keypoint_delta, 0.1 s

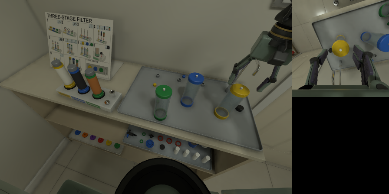R 334 282 310, 0 100 -1, -84 0 54, 74. Base. Head 18 49. Camera 1327, 0 75 66, 100 0 0

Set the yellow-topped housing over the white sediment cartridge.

R499500499501500501501501501 B500500500 E500500
